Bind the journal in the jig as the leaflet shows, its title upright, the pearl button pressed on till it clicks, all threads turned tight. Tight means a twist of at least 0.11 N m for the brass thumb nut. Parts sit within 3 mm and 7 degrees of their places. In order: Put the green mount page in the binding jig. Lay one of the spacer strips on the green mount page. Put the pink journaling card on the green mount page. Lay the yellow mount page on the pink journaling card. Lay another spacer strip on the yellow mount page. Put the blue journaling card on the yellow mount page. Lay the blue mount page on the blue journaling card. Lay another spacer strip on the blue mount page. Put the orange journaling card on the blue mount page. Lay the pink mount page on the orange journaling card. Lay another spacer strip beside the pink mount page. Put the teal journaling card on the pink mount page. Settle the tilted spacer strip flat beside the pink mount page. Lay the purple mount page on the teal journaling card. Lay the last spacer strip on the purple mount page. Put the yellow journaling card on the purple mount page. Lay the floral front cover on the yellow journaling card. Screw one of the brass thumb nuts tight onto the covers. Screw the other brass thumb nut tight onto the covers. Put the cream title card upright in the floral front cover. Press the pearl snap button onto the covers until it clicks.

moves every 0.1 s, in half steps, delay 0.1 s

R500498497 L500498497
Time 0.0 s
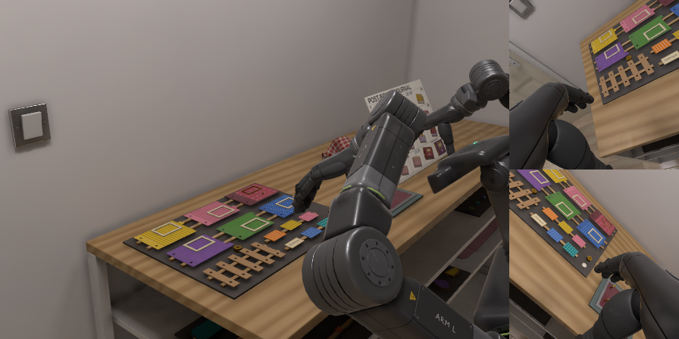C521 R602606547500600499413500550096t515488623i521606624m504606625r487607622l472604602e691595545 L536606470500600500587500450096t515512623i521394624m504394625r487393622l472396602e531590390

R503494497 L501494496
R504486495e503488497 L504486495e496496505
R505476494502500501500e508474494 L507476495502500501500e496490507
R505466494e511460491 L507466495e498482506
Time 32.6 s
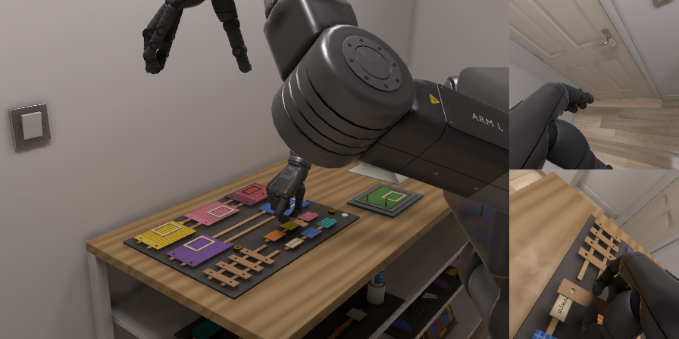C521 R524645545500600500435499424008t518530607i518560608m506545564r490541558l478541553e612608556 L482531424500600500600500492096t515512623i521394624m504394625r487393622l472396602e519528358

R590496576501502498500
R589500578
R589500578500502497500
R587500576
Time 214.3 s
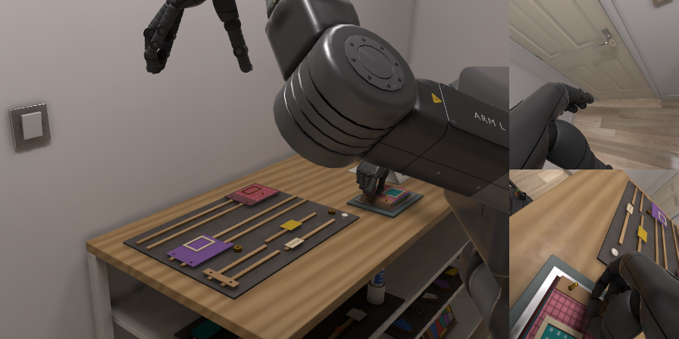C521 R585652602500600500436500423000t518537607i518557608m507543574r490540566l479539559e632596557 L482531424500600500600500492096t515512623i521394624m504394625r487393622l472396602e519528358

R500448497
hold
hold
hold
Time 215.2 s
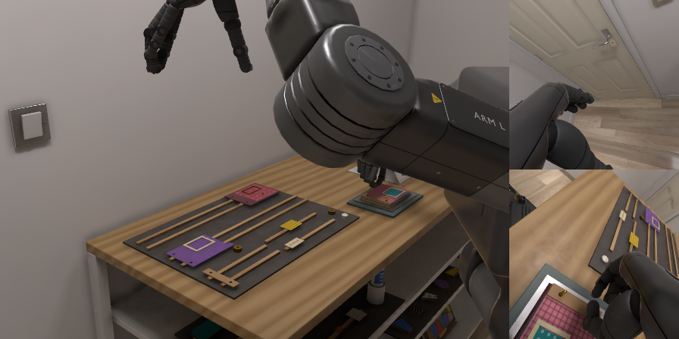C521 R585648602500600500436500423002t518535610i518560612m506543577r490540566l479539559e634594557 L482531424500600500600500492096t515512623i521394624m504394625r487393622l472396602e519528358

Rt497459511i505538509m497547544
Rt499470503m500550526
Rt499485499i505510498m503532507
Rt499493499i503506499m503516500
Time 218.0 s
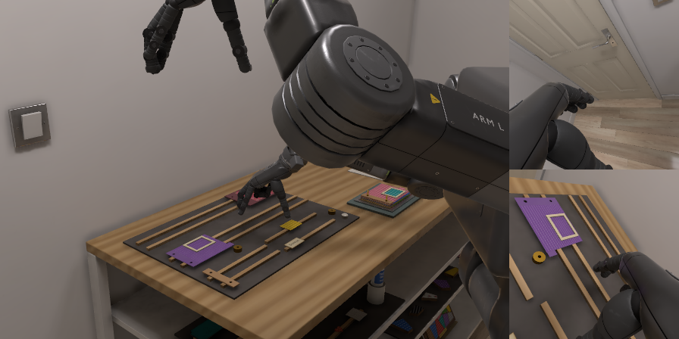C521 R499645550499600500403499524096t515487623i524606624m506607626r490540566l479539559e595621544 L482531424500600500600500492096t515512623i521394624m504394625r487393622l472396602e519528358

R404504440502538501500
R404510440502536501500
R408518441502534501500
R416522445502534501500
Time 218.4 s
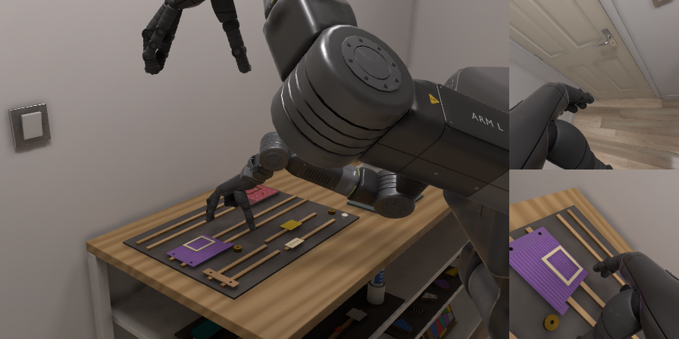C521 R479647538499600500413499549096t515487623i524606624m506607626r490540566l479539559e573625530 L481531424500600500600500492096t515512623i521394624m504394625r487393622l472396602e519528358

R436520457503526503500
R458512472502516501500
R482506487502508501500
hold
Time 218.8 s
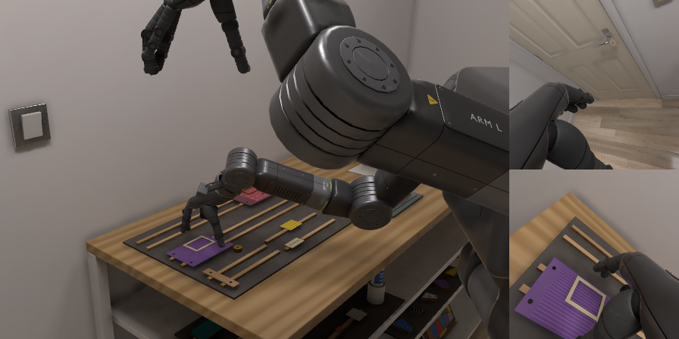C521 R466651530498600501422498563096t515487623i524606624m506607626r490540566l479539559e562624520 L481531424500600500600500492096t515512623i521394624m504394625r487393622l472396602e519528358

hold
hold
hold
hold
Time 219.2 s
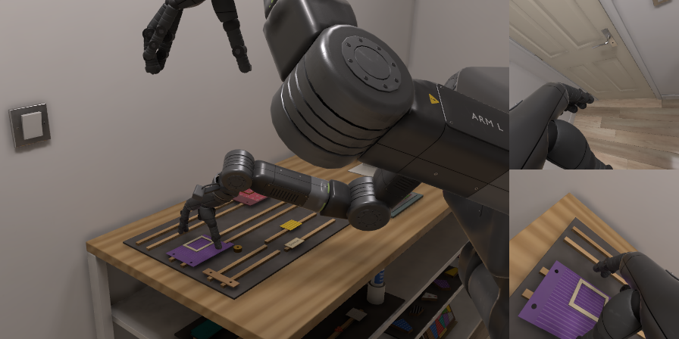C521 R466651530498600502422497563096t515487623i524606624m506607626r490540566l479539559e563624520 L481531424500600500600500492096t515512623i521394624m504394625r487393622l472396602e519528358

R503498500
R504500501
hold
hold
hold
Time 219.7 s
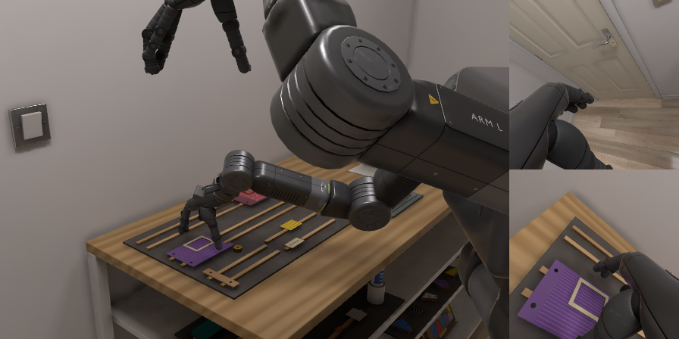C521 R466652530498600502422497563096t515487623i524606624m506607626r490540566l479539559e563624520 L481531424500600500600500492096t515512623i521394624m504394625r487393622l472396602e519528358

R501504498
R501514498
R503524497
R503526497
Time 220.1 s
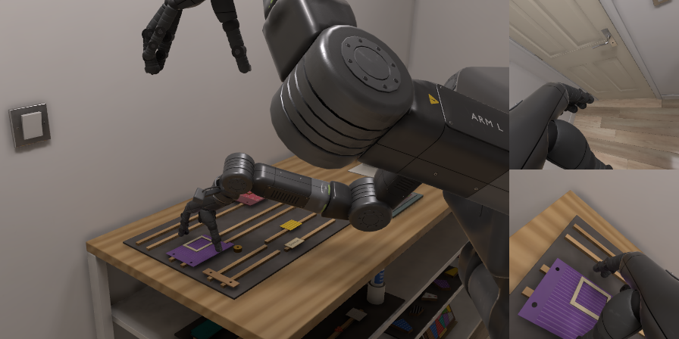C521 R466655530498600502422497563096t515487623i524606624m506607626r490540566l479539559e563625520 L481531424500600500600500492096t515512623i521394624m504394625r487393622l472396602e519528358

R501524498
R501518498
R501508498
hold
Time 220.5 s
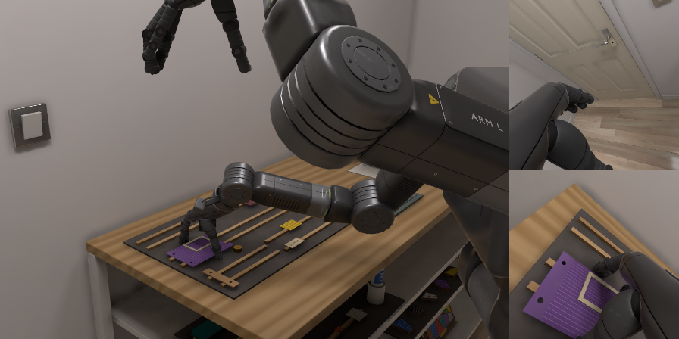C521 R466659530498600502422497563096t515487623i524606624m506607626r490540566l479539559e564626519 L481531424500600500600500492096t515512623i521394624m504394625r487393622l472396602e519528358

hold
Rt500510501i500495501m500494499
Ri500489501m500488499
Rt500509501i500494501m500489500
Rt500504501i500501500m500499500
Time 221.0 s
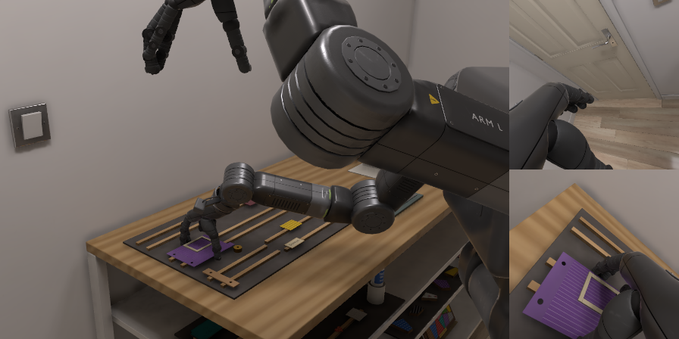C521 R466659530498600502422497563092t515493623i524600625m506599625r490540566l479539559e564626519 L482531424500600500600500492096t515512623i521394624m504394625r487393622l472396602e519528358

Rt500509502i500498501m500498501r500500499
Rt500511502i500495501m500497501r500500497l500501498
Rm500496501l501500497
Ri500496501m500496500r500500497l501500497
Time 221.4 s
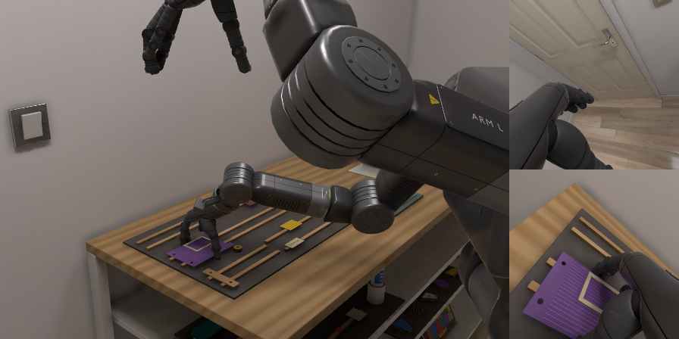C521 R466659530498600502422497563092t515493624i524599625m506600626r490540564l479539557e564626519 L481531424500600500600500492096t515512623i521394624m504394625r487393622l472396602e519528358

R501498498r500500497l501500498
R501496498r500500497l500501498
hold
R502494501
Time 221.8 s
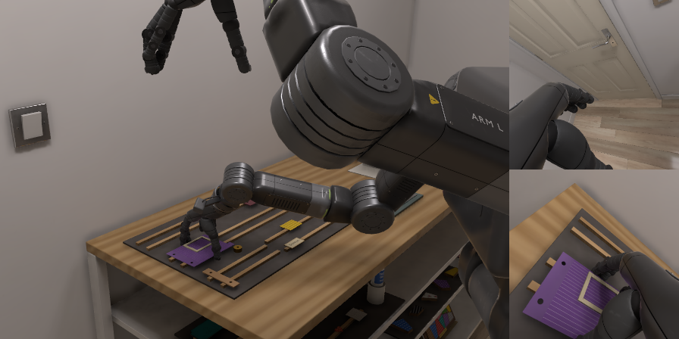C521 R466659530498600502422497563091t515494624i524600626m506600625r490540561l479540555e564626519 L481531424500600500600500492096t515512623i521394624m504394625r487393622l472396602e519528358

R503490500r500501498l500501499
R503482500
R501474498
R500466500m500495500r500501499l500500499
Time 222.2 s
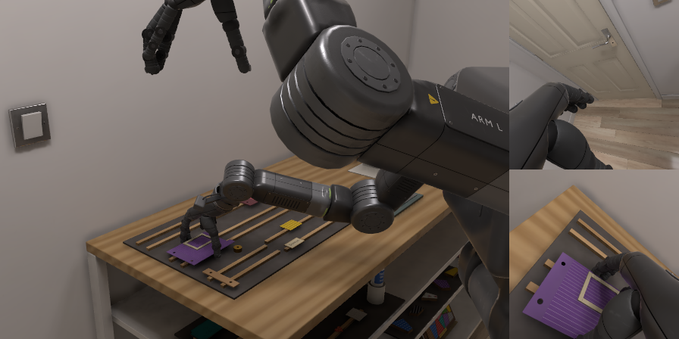C521 R466656530498600502422497563091t515494624i524600626m506600625r490541559l479541554e564625520 L481531424500600500600500492096t515512623i521394624m504394625r487393622l472396602e519528358

R501472498
R501484498
hold
hold
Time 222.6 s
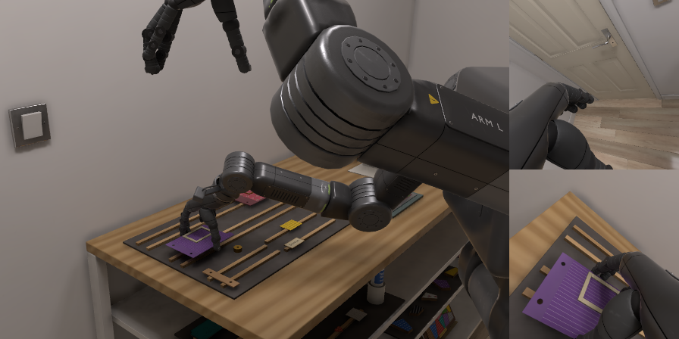C521 R466652530498600502422497563091t515494624i524600626m506600625r490541558l478541553e563625520 L481531424500600500600500492096t515512623i521394624m504394625r487393622l472396602e519528358

R515492508
R530484518
R553474533499500502500
R574468546
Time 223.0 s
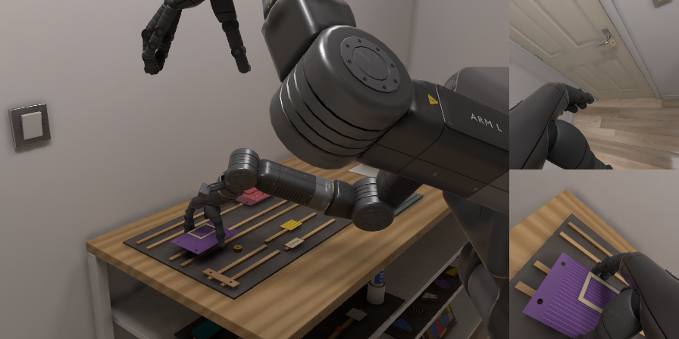C521 R472650533497600502422497563091t515494624i524600626m506600625r490541558l478541553e568626523 L481531424500600500600500492096t515512623i521394624m504394625r487393622l472396602e519528358

R589472554
R592480556e581500550
R593488558
R595494559
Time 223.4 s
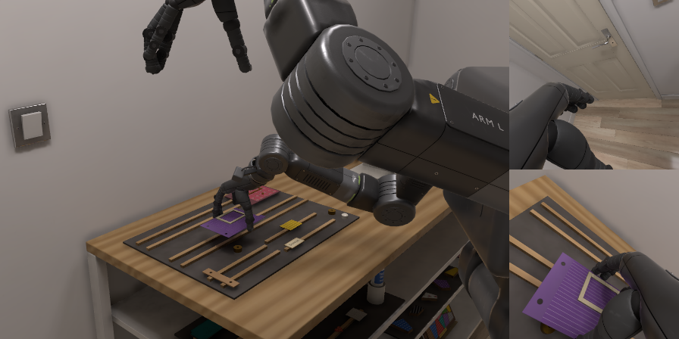C521 R490645546497600501423496563091t515494624i524600626m506600625r490541558l478541553e585626533 L482531424500600500600500492096t515512623i521394624m504394625r487393622l472396602e519527358

R593498558
R593498558
R596498557
R596496557499502502500
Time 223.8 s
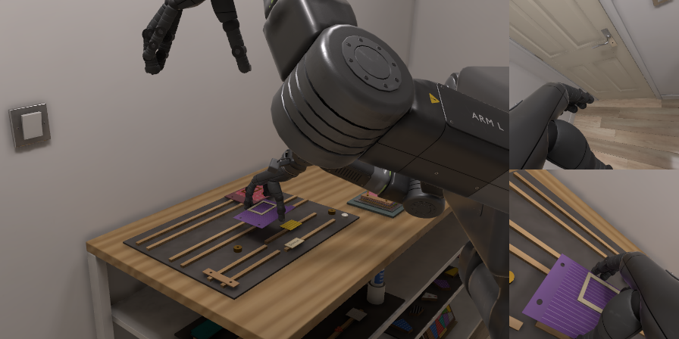C521 R510646558497600501422497563091t515494624i524600626m506600625r490541558l478541553e605624539 L481531424500600500600500492096t515512623i521394624m504394625r487393622l472396602e519528358

R593496558
R593498558
R593498558
R593498558
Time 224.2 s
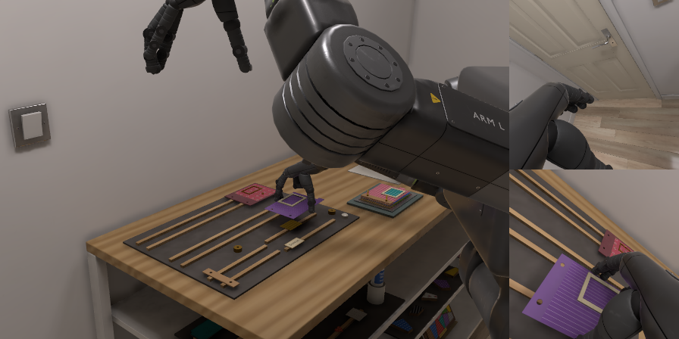C521 R529645571496600500423496564091t515494624i524600626m506600625r490541558l478541553e624620539 L482531424500600500600500492096t515512623i521394624m504394625r487393622l472396602e519528358

R593500558
R593500558
R593498558500500500500
R593498558
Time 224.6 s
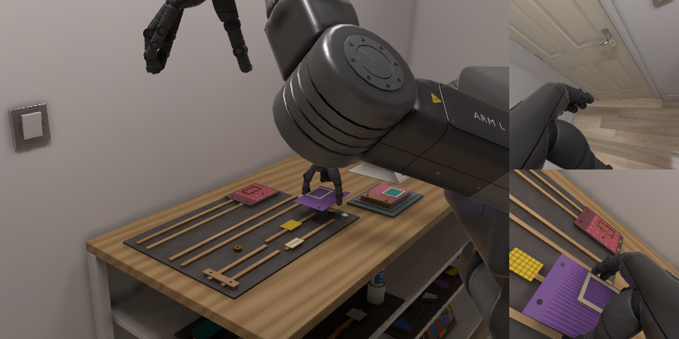C521 R549645583496600500423496564091t515494624i524600626m506600625r490541558l478541553e639615536 L482531424500600500600500492096t515512623i521394624m504394625r487393622l472396602e519528358

R595498559
R593498558t501509502i499495501
R590498558500500500500
R590500558
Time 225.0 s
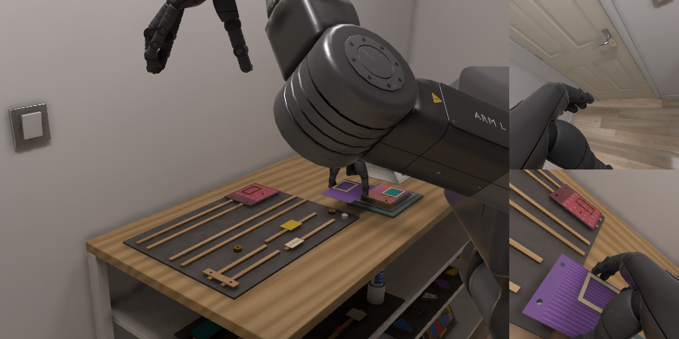C521 R569645596495600500423496563091t515494624i524600626m506600625r490541558l478541553e650609533 L482531424500600500600500492096t515512623i521394624m504394625r487393622l472396602e519528358

R592504556
R592506556
R589510556
R583512554500500500500
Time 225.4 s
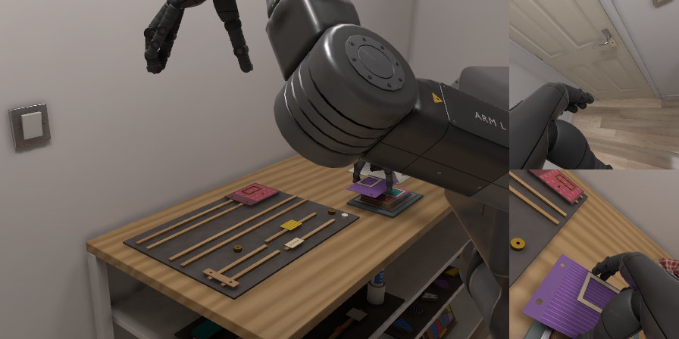C521 R588647609495600500423496564091t516494624i523600626m506600625r490541558l478541553e655605532 L482531424500600500600500492096t515512623i521394624m504394625r487393622l472396602e519528358

R562510538
R540504524
R518500510
hold
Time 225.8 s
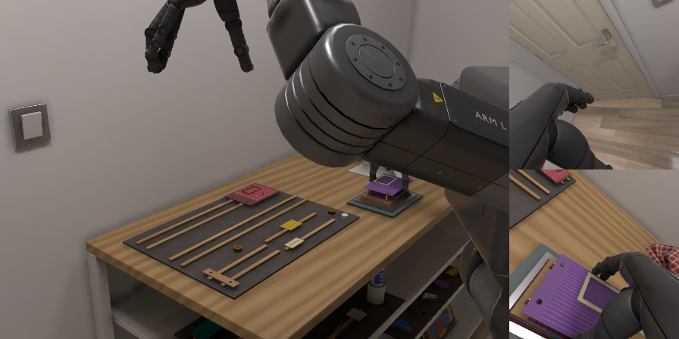C521 R598649615495600500423496563091t516494624i523600626m506600625r490541558l478541553e655603533 L482531424500600500600500492096t515512623i521394624m504394625r487393622l472396602e519528358

R497498497
Rt499509501
hold
hold
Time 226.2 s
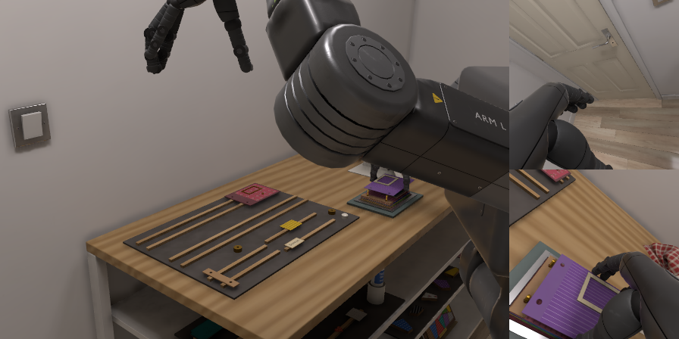C521 R598649615495600500423496563091t515494624i523600626m506600625r490541558l478541553e655603532 L482531424500600500600500492096t515512623i521394624m504394625r487393622l472396602e519528358

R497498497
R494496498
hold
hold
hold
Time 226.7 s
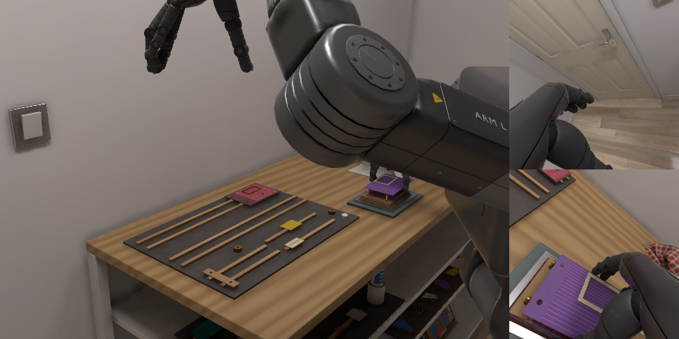C521 R597649615495600500423496564091t515494624i523600626m506600625r490541558l478541553e655603533 L482531424500600500600500492096t515512623i521394624m504394625r487393622l472396602e519528358

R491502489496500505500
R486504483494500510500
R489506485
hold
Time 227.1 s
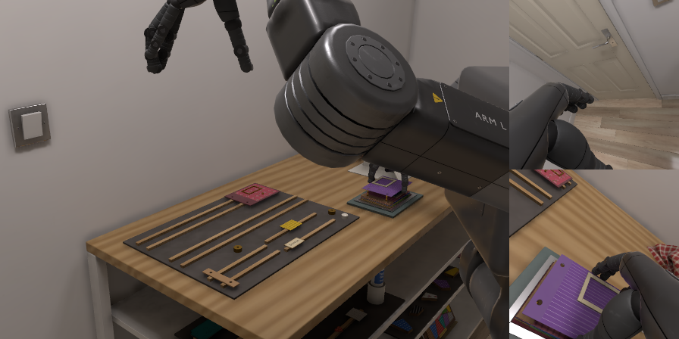C521 R596650612490599497423494564081t515500625i523596626m506596625r490541558l478541553e655605531 L482531424500600500600500492096t515512623i521394624m504394625r487393622l472396602e519528358

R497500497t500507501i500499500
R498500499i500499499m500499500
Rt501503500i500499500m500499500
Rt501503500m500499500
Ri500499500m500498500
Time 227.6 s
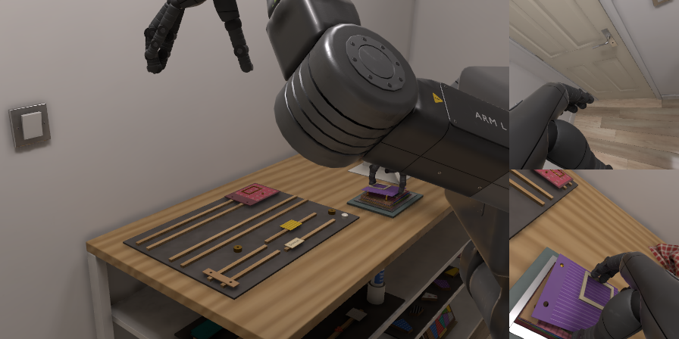C521 R596650612490599497423495564076t515504625i523595626m506594625r490541558l478541553e655605531 L482531424500600500600500492096t515512623i521394624m504394625r487393622l472396602e519528358

Rt500495499i501500499m501500500r500499505l501499505
Rt500494499l500499504
Rt500490499i500505499m500505500l500499503
Rt500489499i500509500m500510500r500500502l500500502
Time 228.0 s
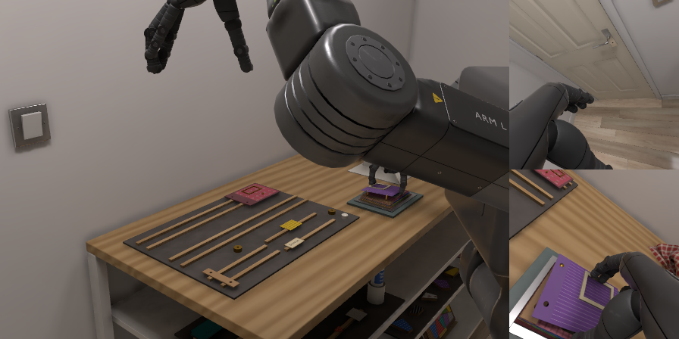C521 R596650612490599497423495564087t515495624i524597625m507597625r490540563l478539557e655605531 L482531424500600500600500492096t515512623i521394624m504394625r487393622l472396602e519528358

Rt500490498i500509499m500511500r500500502
Rt500494499i500506499m500507500l500500502
Rr500500502
hold
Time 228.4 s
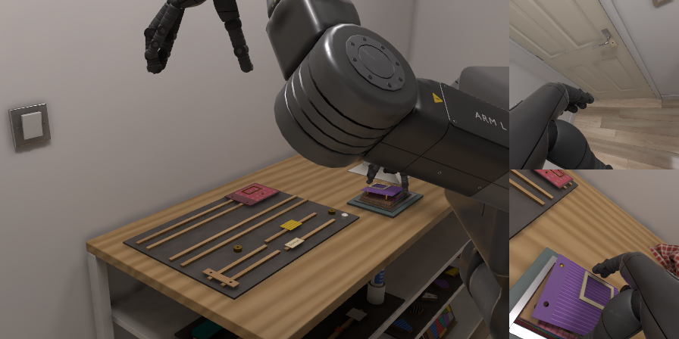C521 R596650612490599497423494564096t515487623i524604625m507606625r490540565l478539559e655605531 L482531424500600500600500492096t515512623i521394624m504394625r487393622l472396602e519528358

hold
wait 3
R497496500500498500500
R495496503494490500500
R492496509492484501500
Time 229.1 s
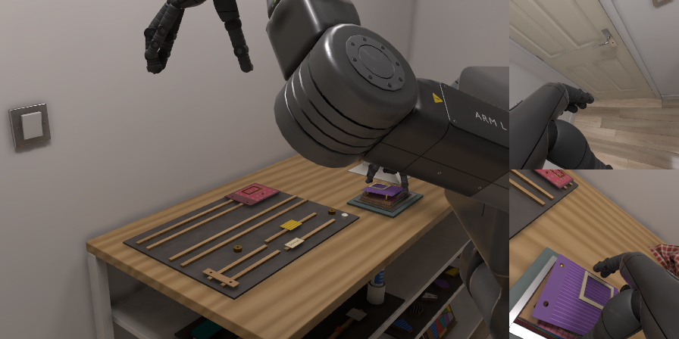C521 R595650613490599495421495561096t515487623i524606624m507606625r490540566l478539559e654604533 L482531424500600500600500492096t515512623i521394624m504394625r487393622l472396602e519528358

R491498511490482502500
R491500508492484501500
R493506505494490500500
R497512500
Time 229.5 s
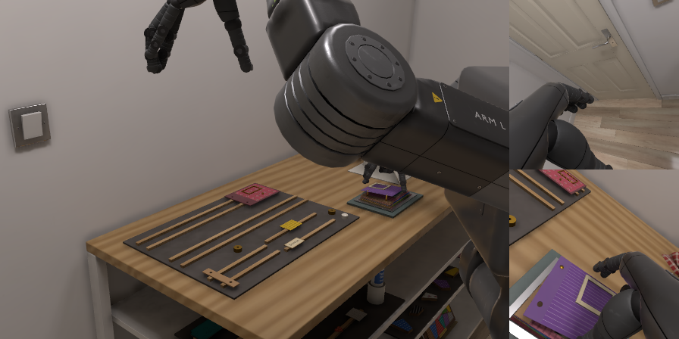C521 R594651615490599488415498553096t515487623i524606624m507606625r490540566l478539559e650603539 L482531424500600500600500492096t515512623i521394624m504394625r487393622l472396602e519528358

R500512497
R500510497
hold
hold
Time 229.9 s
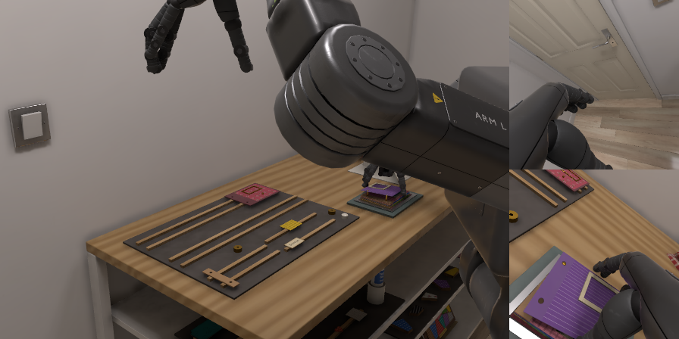C521 R594653614490599488415498553096t515487623i524606624m507606625r490540566l478539559e650604538 L482531424500600500600500492096t515512623i521394624m504394625r487393622l472396602e519528358

Rt500506502i500499501m500499500
Rt500510502i500493501m500494500
Ri500493501m500489500
Ri500494500m500495500
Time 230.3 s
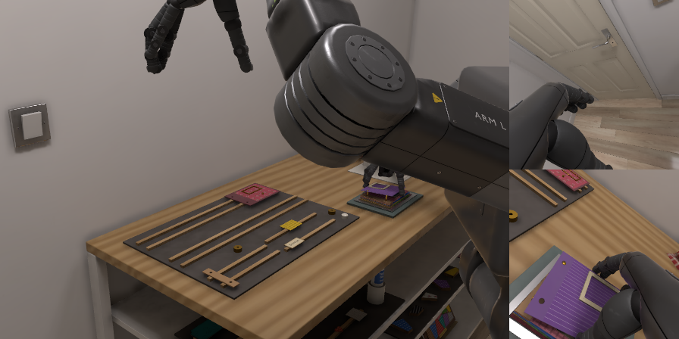C521 R594653615490599488415498553093t515493624i524601625m506601625r490540566l478539559e650604538 L482531424500600500600500492096t515512623i521394624m504394625r487393622l472396602e519528358

Rt500502501i500498501m500501500
Rt500508502i500497501m500499500r500500498l501500499
Rr500500497l501500497
hold
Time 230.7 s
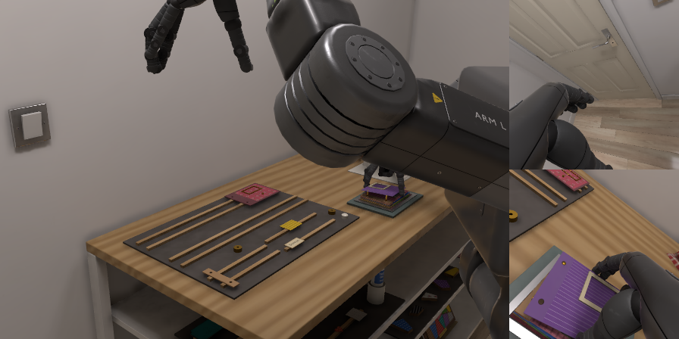C521 R594653615490599488415498553093t515493624i524600625m507601625r490540564l479539558e650604538 L482531424500600500600500492096t515512623i521394624m504394625r487393622l472396602e519528358

R498496499r500500497l500500498
R498494499r500500497l500500498
Rm500497500l500500498
R497494497r499501498l500501498
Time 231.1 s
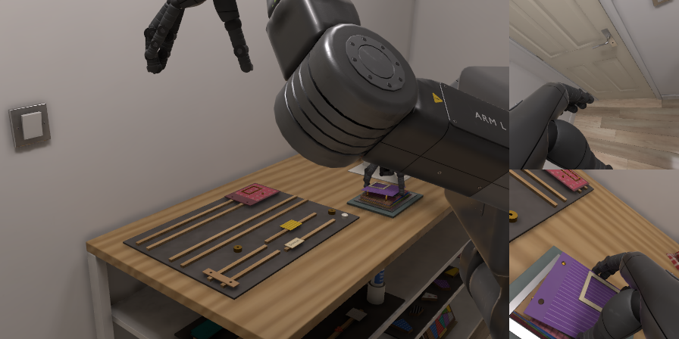C521 R594653615490599488415498553092t515494625i524601625m507601625r491540561l479540555e650603539 L482531424500600500600500492096t515512623i521394624m504394625r487393622l472396602e519528358

R497494497
R498490499
R498488499t501506501m500497501r500501498l500500499
R497490497
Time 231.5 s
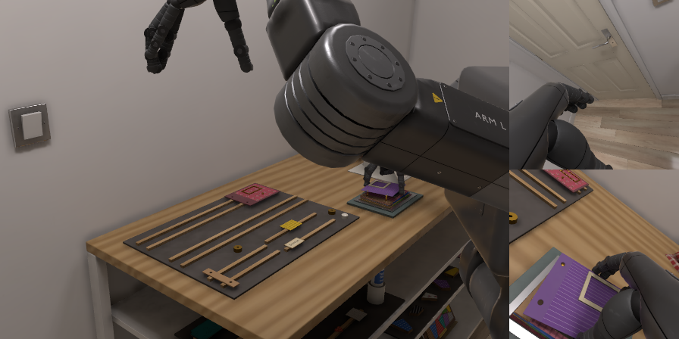C521 R594651615490599488415498553092t515494624i524601625m507601625r490541559l478541554e650603539 L482531424500600500600500492096t515512623i521394624m504394625r487393622l472396602e519528358

R497494497
hold
hold
hold
R502492494507508495500
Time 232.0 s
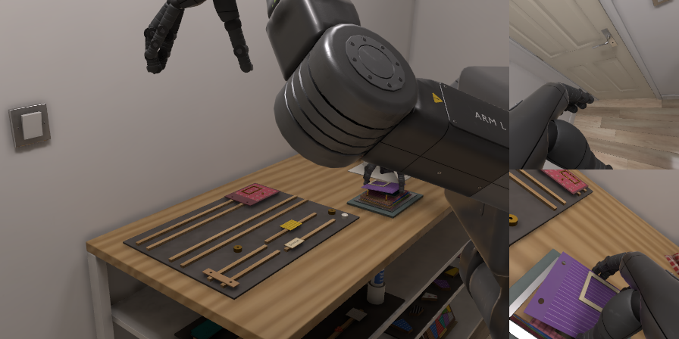C521 R594651614490599488415498553092t515494624i524601625m507601626r490542558l478540553e650603539 L482531424500600500600500492096t515512623i521394624m504394625r487393622l472396602e519528358

R506488487514516493500
R507488483518520492500
R505494486518520492500
R502498491511512494500
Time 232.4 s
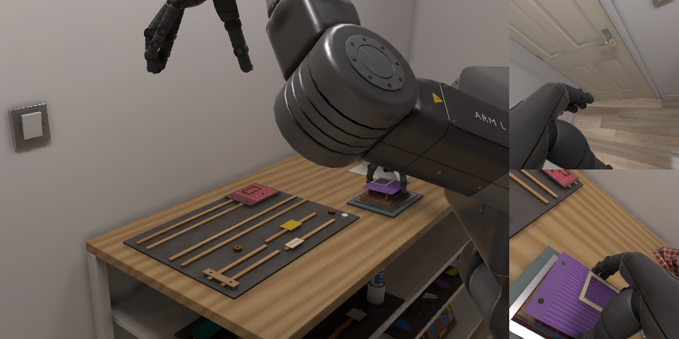C521 R596650613495600500422496563092t515494624i524601625m507601626r490542558l478540553e656604531 L482531424500600500600500492096t515512623i521394624m504394625r487393622l472396602e519528358

R500502497504504498500
hold
hold
hold
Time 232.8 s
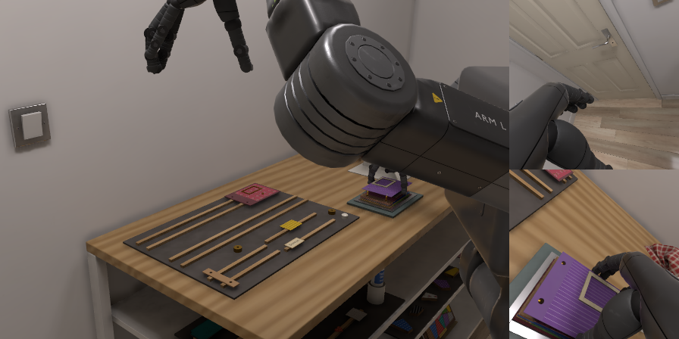C521 R596650613496600502424496564092t515494624i524601625m507601626r490542558l478540553e656604530 L482531424500600500600500492096t515512623i521394624m504394625r487393622l472396602e519528358

hold
hold
hold
R497500497
R497502497
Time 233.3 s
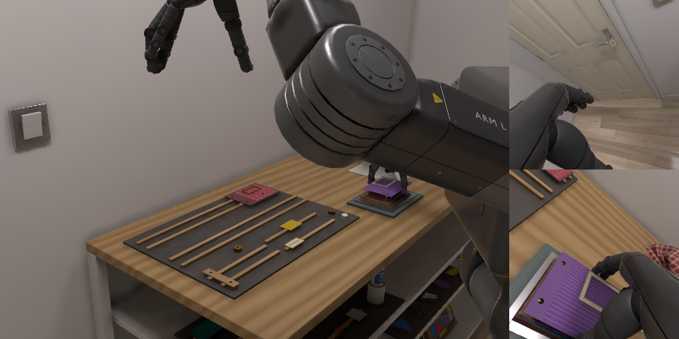C521 R596650612496600502424496564092t515494624i524601625m507601626r490542558l478540553e656604530 L482531424500600500600500492096t515512623i521394624m504394625r487393622l472396602e519528358

R497504497500502500500t499507501
R497506497
R497510497
R498512499
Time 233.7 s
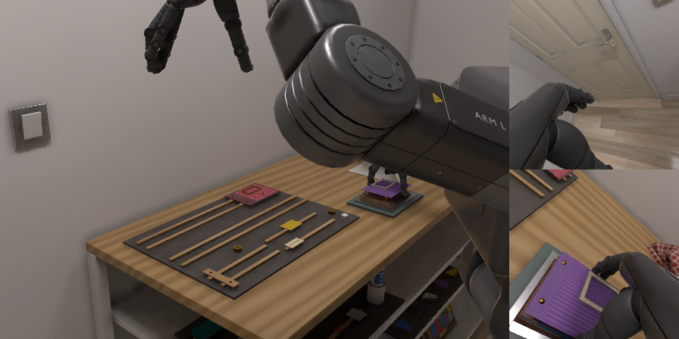C521 R596652612496600502424495565092t514494624i524601625m507601626r490542558l478540553e656605530 L482531424500600500600500492096t515512623i521394624m504394625r487393622l472396602e519528358

R498512499
R498512499t500505501i500497501m500498500
Rt500501500i500499500m500499500
Rt500499500i500501500m500501500
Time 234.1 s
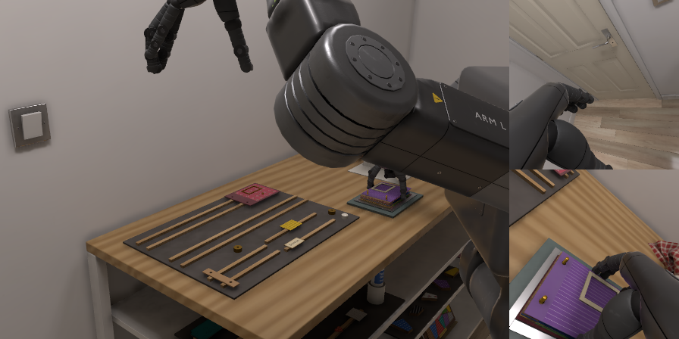C521 R596655612496600502424495565093t514494624i524601625m507601625r490542558l478540553e655606530 L482531424500600500600500492096t515512623i521394624m504394625r487393622l472396602e519528358

Rt500499500i500501500m500501500
Rt500498500i500502500m500502500
Rt500498500i500502500m500503500
Rt500496499i500504499m500503500r500500501l500500501
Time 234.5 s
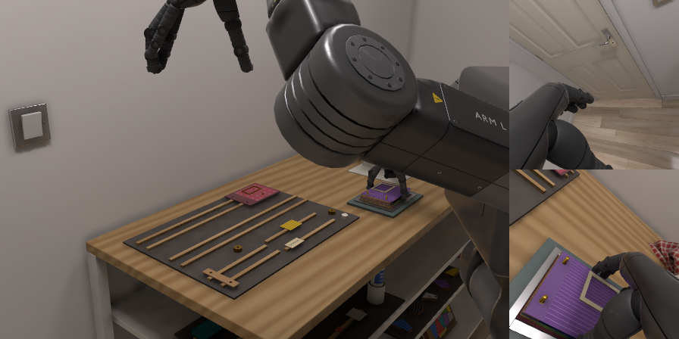C521 R596655612496600502424495565096t514491624i524604625m507604625r490542558l478540553e655606530 L482531424500600500600500492096t515512623i521394624m504394625r487393622l472396602e519528358

Rt501497499m500503500r500498503l500500502
R497498497i500501500m500501500r500497504
Rl500500502
Rr500500502
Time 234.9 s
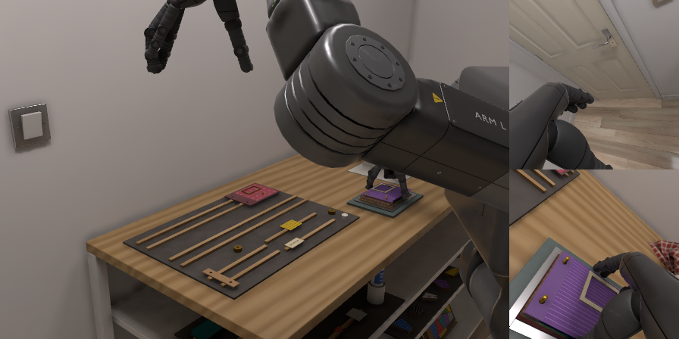C521 R596655612496600502424496565096t515488623i524606624m507606625r490539562l478540555e655606530 L482531424500600500600500492096t515512623i521394624m504394625r487393622l472396602e519528358

Rr500500502l500500502
Rr500500502
Rr500500502l500500502
Rr500501502l501499503
Rr500501502
Rl501499501
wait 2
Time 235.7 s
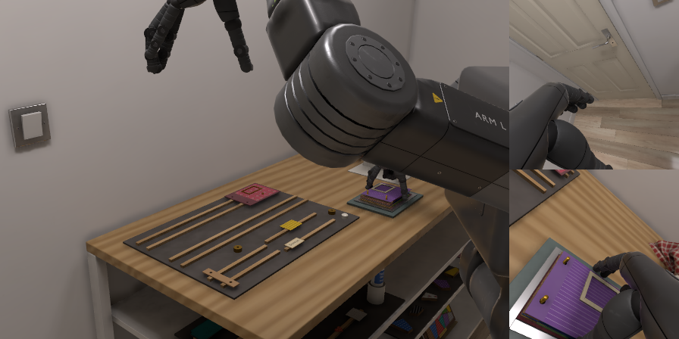C521 R596655612496600502424496565096t515488623i524606624m507606625r490540566l479539559e655606530 L482531424500600500600500492096t515512623i521394624m504394625r487393622l472396602e519528358

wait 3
R498494499
R498480499
R498464499
R498456499
R498458499e502492507
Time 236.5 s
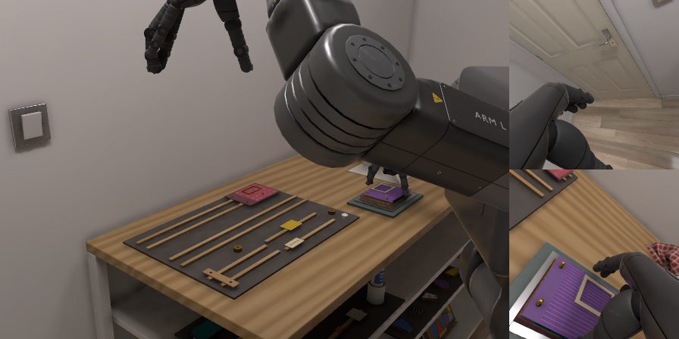C521 R596648612496600502424495565096t515488623i524606624m507606625r490540566l479539559e656604530 L482531424500600500600500492096t515512623i521394624m504394625r487393622l472396602e519528358

R498472499e497502503
hold
hold
hold
